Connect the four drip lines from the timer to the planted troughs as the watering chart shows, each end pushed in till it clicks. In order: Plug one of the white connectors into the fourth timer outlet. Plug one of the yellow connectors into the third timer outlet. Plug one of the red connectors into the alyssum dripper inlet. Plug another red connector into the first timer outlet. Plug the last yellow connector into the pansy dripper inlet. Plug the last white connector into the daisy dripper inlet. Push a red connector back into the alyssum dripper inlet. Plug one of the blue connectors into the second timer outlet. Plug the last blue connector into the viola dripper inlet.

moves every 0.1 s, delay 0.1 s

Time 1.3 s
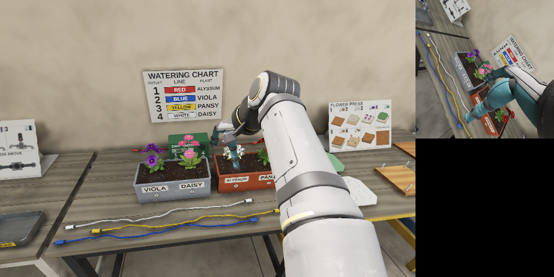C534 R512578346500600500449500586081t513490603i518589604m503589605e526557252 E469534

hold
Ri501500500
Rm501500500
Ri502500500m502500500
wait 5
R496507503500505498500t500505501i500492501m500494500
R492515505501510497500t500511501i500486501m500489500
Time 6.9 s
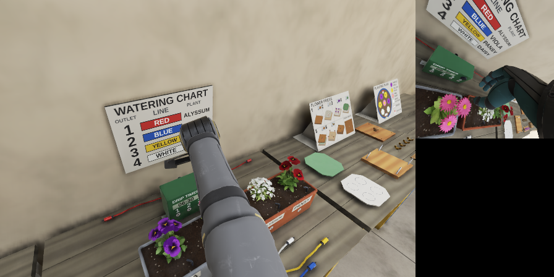C534 R501600352516599498497503600024t513521604i520558606m505558605e515557251 E469534

hold
hold
E501501
E517512
E545531
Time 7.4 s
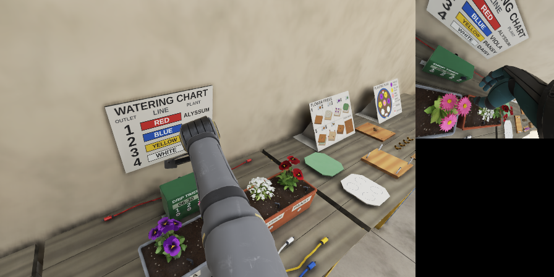C534 R503600352516599498498503600024t513521604i520558606m505558605e515557251 E470535

E576553
E594566
E591564
E567547
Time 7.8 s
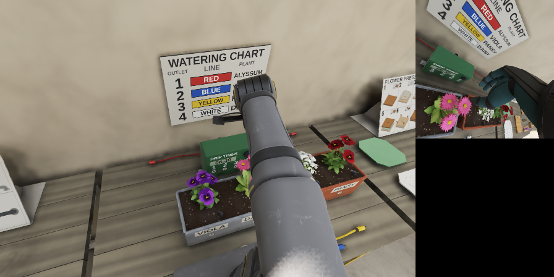C548 R545594347515599492532503595024t513521604i520558606m505558605e523551247 E490548

hold
hold
hold
hold
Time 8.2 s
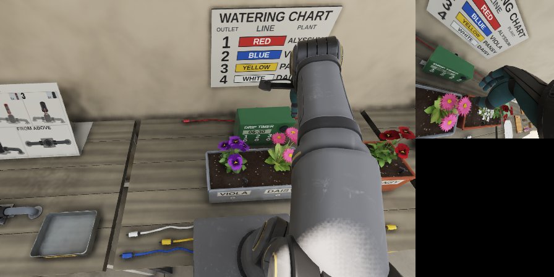C553 R560593341513599490544503590024t513521604i520558606m505558605e525550246 E497553

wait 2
R496507504499505499500
R491515507498510497500
R486525512496516496500
R483531515495520495500
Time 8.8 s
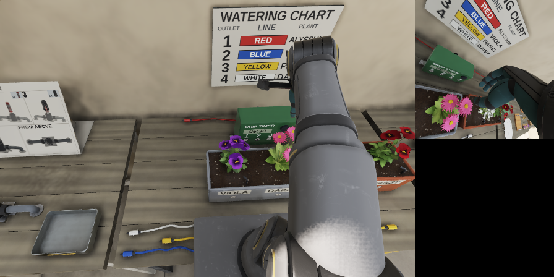C553 R558595342514598488549503587024t513521604i520558606m505558605e524549248 E497553

R482536517495523495500
R481538517494524495500
R481539516494524495500
R482539515494524496500
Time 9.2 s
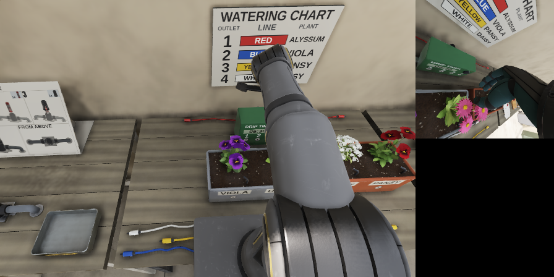C553 R552606347516596478569505572024t513521604i520558606m505558605e529546261 E497553

R484538513494524497500
R485538512494524497500
R485539511494524497500
R485542510493524497500
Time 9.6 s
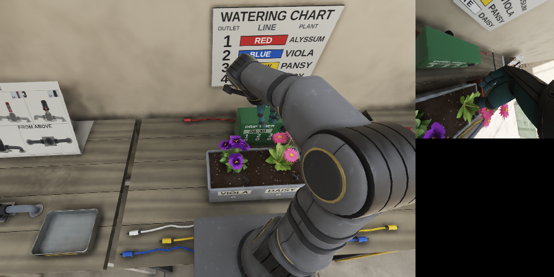C553 R547618350512594467586507551024t513521604i520558606m505558605e547549282 E497553

R486543508493525497500
R487543507492524498500
R488540506492523498500
R489537505493520499500
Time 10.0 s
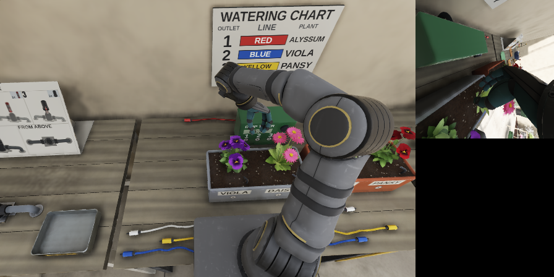C553 R542631352504590457596508526024t513521604i520558606m505558605e552560301 E497553

R491530504494517500500
R493523503496513500500
R496515502498509500500
Re502509508
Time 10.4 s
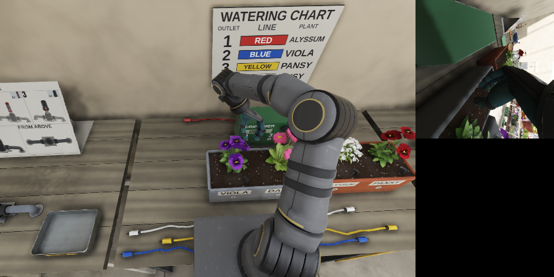C553 R539641354496587451599508507024t513521604i520558606m505558605e551567309 E497553

hold
hold
hold
hold
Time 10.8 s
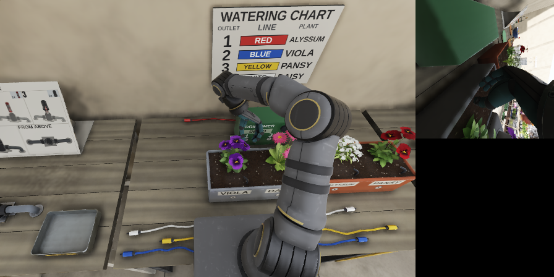C553 R538642354495587451600508505024t513521604i520558606m505558605e552568310 E497553

hold
hold
R500499500
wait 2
R500511502500500501500
R499523504
R498534504499499501500
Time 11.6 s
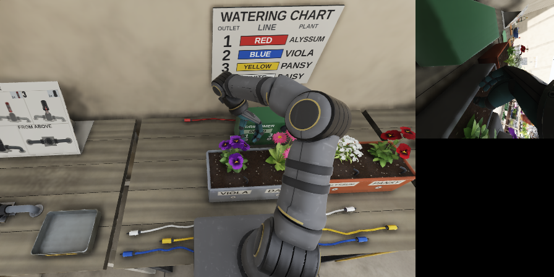C553 R538646354495587451599509505024t513521604i520558606m505558605e552569311 E497553

R498538503
R499538501
R500535499e502516511
R501525493e504509505
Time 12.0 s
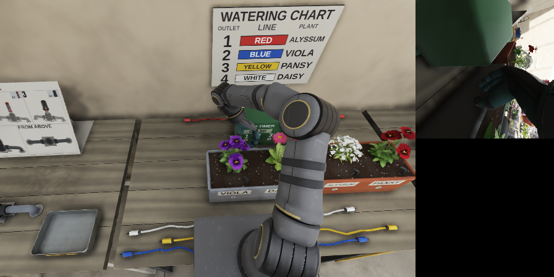C553 R538657354495587450599509506024t513521604i520558606m505558605e551575316 E497553

R501515488
R501507483
R501502482
R502500481
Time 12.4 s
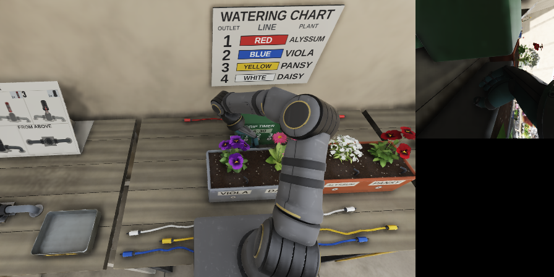C553 R538660351495587451599509506024t513521604i520558606m506557605e552574315 E497553

R502500476
R502500473m499501501
R502500474
R502500476m498501502
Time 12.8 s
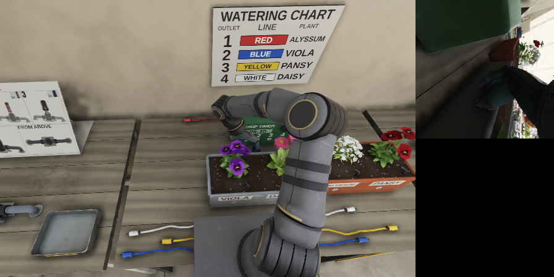C553 R538660344495587451599509506024t513521604i520558606m507557604e553571312 E497553

R501500478
R501500482m498502502
Rm498502502
Rm497502501
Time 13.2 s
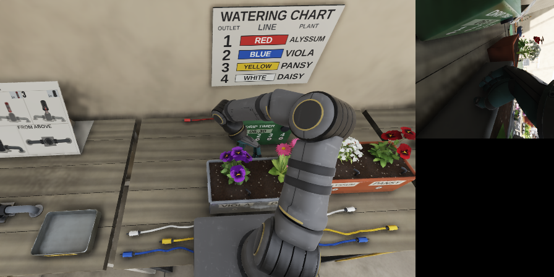C553 R538660341495587451599509506024t513521604i520558606m506557605e554568309 E497553

hold
hold
hold
R500498501m498503502e503504503
R500495508
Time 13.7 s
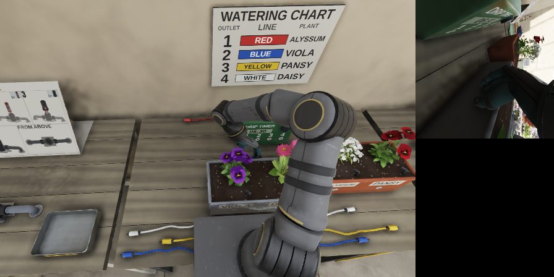C553 R538660341495587451599509506024t513521604i520558606m505558605e554568309 E497553

R500484513
R501474516500500500500
R507466516502495500500m501499499
R516463513503489500500m502498499
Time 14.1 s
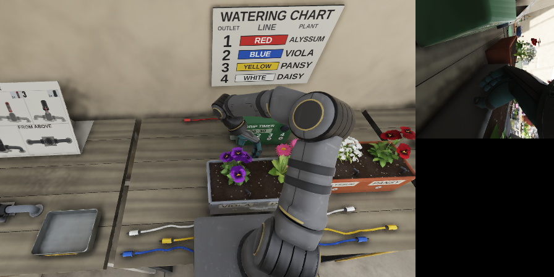C553 R539654345495587451599509507025t513521604i520558606m504560607e553568309 E497553

R530464508504483499500e506474470
R542466503505479499500m501499499e508470461
R553468499506477499500e507467451
R560469496506476499500
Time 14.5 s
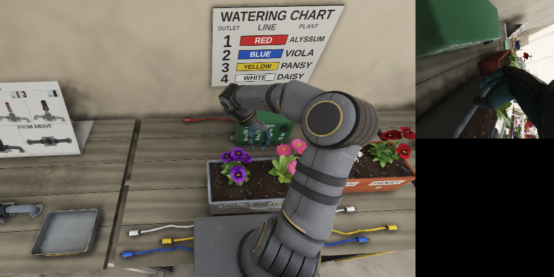C553 R552642347506590457595508530024t513521604i520558606m506558605e556559298 E497553

R564470493506477499500
R565471489505477499500
R564473483505477500500
R563474477505477501500
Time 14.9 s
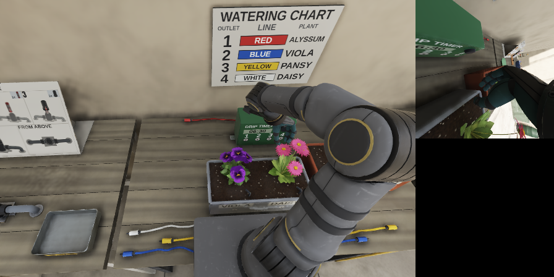C553 R570634345515592464586506551024t513521604i520558606m506558605e550549279 E497553

R561476471505477501500
R560477465505476501500
R558480461506476501500
R556484457507476501500
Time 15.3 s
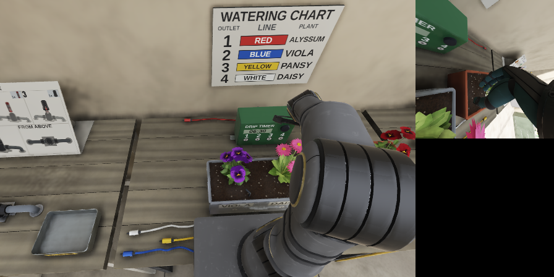C553 R589627335520594473570506571024t513521604i520558606m506558605e531546265 E497553

R553493457507476501500
R549502457506477501500
R545512459505479501500
R540520462504481502500e531499486
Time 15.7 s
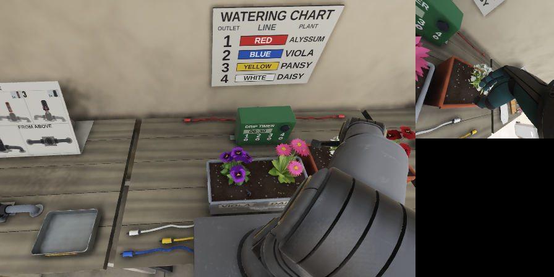C553 R606627321523597487548500588024t513521604i520558606m506558605e532546256 E497553

R537526464503482502500e535499494
R534533467502482503500
R532537469502482503500
R531540471502481502500
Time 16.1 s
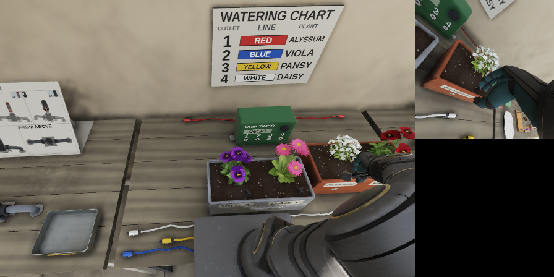C553 R614637312519598493532500595024t513521604i520558606m506558605e544546257 E497553

R533541474503481500500e539514589
R535542478504481499500e550528593
R534545484505481500500
R529547490504482502500
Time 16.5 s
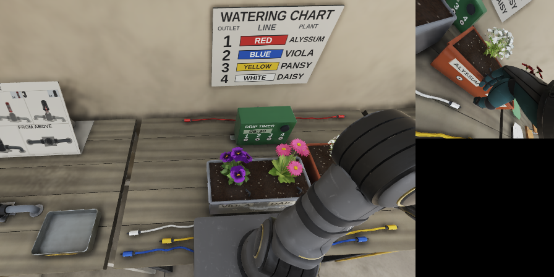C553 R625652304518598501509497600024t513521604i520558606m506558605e557552284 E497553

R523543495503484503500
R516535499502487503500
R509523500
hold
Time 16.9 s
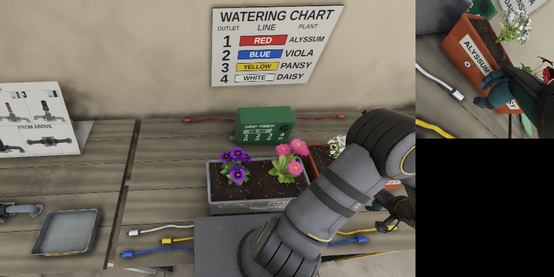C553 R630662303515599505496495600024t513521604i520558606m506558605e572564293 E497553

R501504501
hold
hold
R494512500500497500500
R488524499501495499500
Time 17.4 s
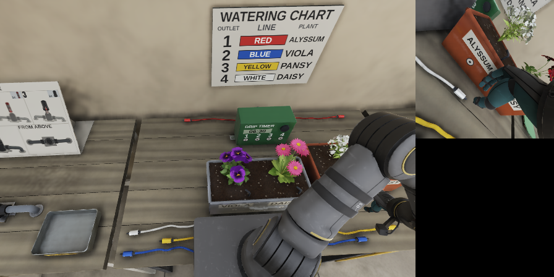C553 R631663303515599506495495600024t513521604i520558606m506558605e574565294 E497553

R486533498501494499500
R487535498
R492531498500497500500
R495526500
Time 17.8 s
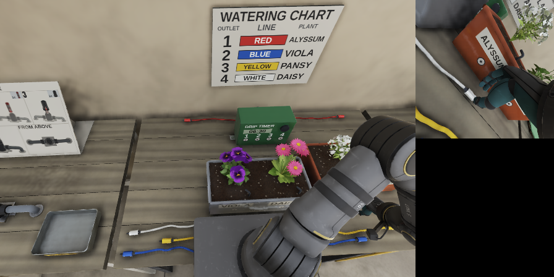C553 R627673303515599507489494599024t513521604i520558606m506558605e578570295 E497553

R498517500
hold
hold
R500504501
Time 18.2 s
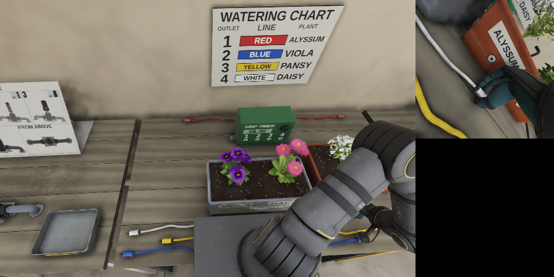C553 R626677303515599507488494599024t512522604i520558606m506558605e580572296 E497553

hold
Rt501498500
Rt501501500i500496499m500497500
R500502501t501503500i500494499m500495500
R500500501i500494500
Ri500496500m500495500
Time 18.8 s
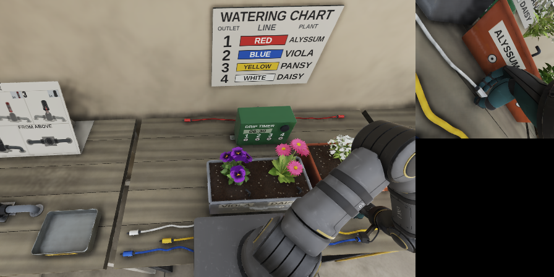C553 R626677302515599507488495599018t512522604i520552605m506553605e580572296 E497553

Rt501504500i500496500m500495500
Ri500495500m500495500
Rt501504500i500495500m500495500
Rt501500500i501500500m500495500
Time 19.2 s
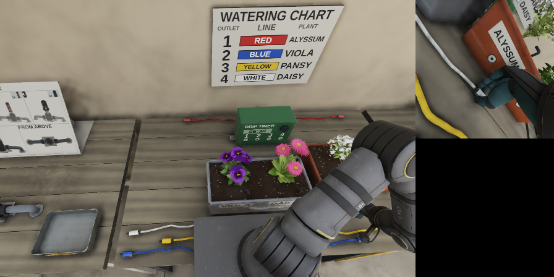C553 R626677302515599507488495599013t512524604i520549606m506549606e580572296 E497553

Rt501505499i500498499m500498499
Rt501513496i499494497m499496497
Rt502520493i498491496m499493495
Rt502521493i498491497m499492496
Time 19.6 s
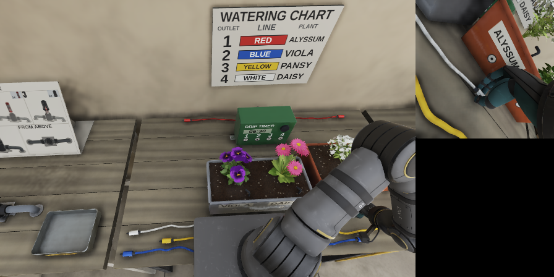C553 R626677302515599507488494599010t512525604i520548605m505548605e580572296 E497553

hold
Ri498491497
hold
R500497501m499491496
R502484500499499500500
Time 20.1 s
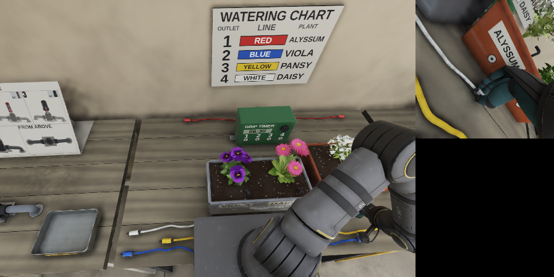C553 R626677303515599507488494599010t512526604i520548605m505548605e580572296 E497553

R504468499499497499500e485483497
R509449497497493499500e479477493
R512437497496488499500e477475491
R516430499494484498500e478477490
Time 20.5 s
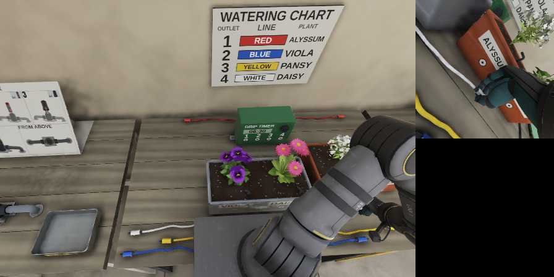C553 R628664302515599506482497598010t512526604i520548605m505547605e575566294 E497553

R516427504493481498500
R512428514493479497500
R505431526493479497500
R496438540493480497500
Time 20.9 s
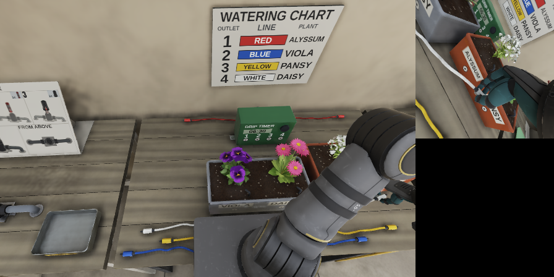C553 R632642305517598503461504592009t512526604i520548605m505547605e568560291 E497553

R488446550494482497500
R479455557495483497500e474491505
R471462560496484496500e474493505
R464469561496483496500
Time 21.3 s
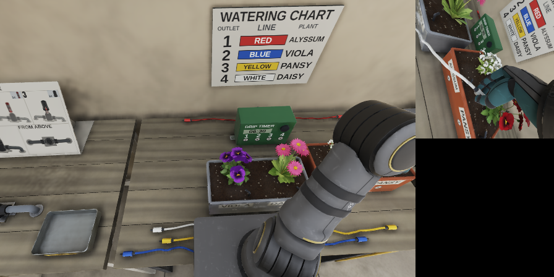C553 R626625323521598500443512581010t512526604i520548605m505547605e560556292 E497553

R458474559495482496500
R453481553495480495500
R449487546495478494500
R448495537495476493500
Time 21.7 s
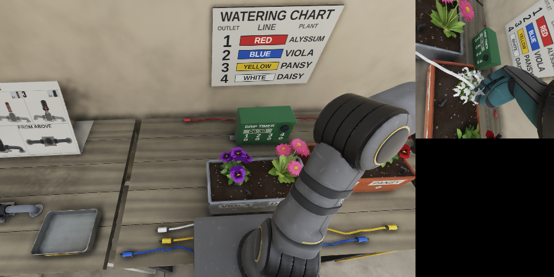C553 R612619340527596500428520566010t512526604i520548605m505547605e552554292 E497553

R450503529496475493500
R453512523496475492500
R455521520496475492500
R458531518497475492500
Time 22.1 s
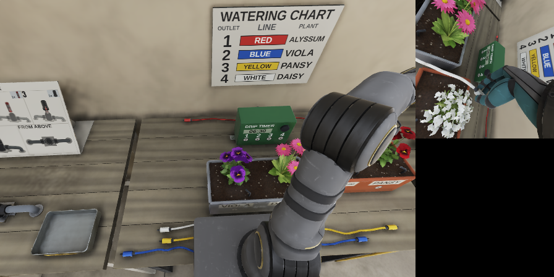C553 R599622347534594503416529546010t512526604i520548605m505547605e546552290 E497553

R460541518497474492500e485502509
R464552518498475492500e486507516
R467560519499476492500e487511523
R471566520500478492500
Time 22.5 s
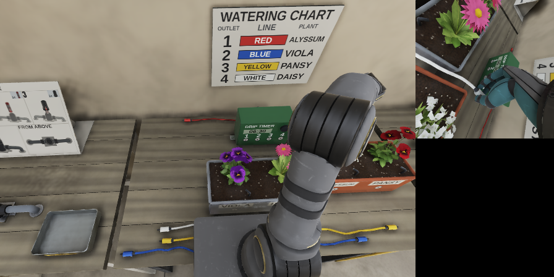C553 R586639354541590513410539518010t512526604i520548605m505548605e542554294 E497553

R475568520500479492500
R480566519500482493500
R485560517500485495500
R489550514501488496500
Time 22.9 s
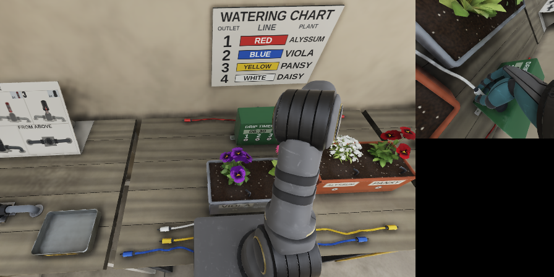C553 R580657359544587520411545502010t512526604i520548605m505548605e540560304 E497553

R493539511501491497500
R495525507
hold
R499505501
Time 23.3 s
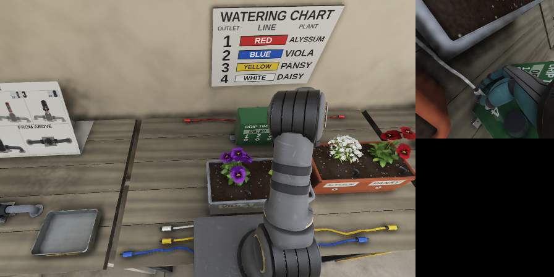C553 R578667362545586524412547496010t512526604i520548605m505548605e540565309 E497553

hold
Rt502519493i498490496m500492496
hold
hold
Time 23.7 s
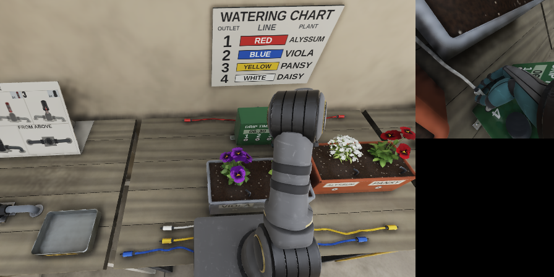C553 R578668362545586524412547496009t512526604i520548605m505548605e541565309 E497553

hold
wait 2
R502502506498497500500
R503504511497494500500
R503504513497494500500
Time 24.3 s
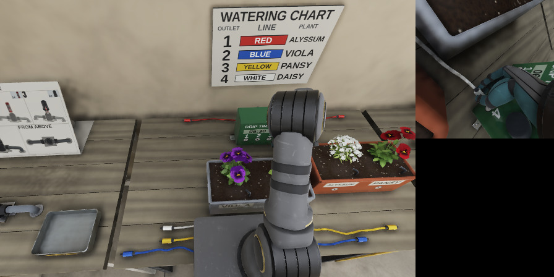C553 R579668364544587524412547492009t512526604i520548605m505548605e541566310 E497553

R502502510
R501500507
R501500505
R501500506
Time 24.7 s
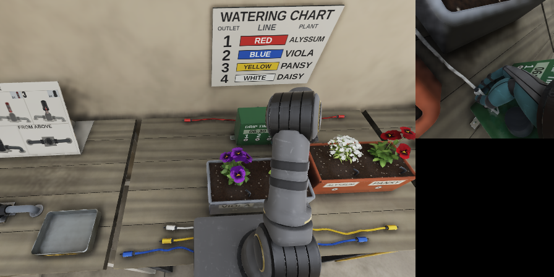C553 R579669366543587524412547489009t512526604i520548605m505548605e541569312 E497553

R500500505e497504504
R500500504
hold
hold
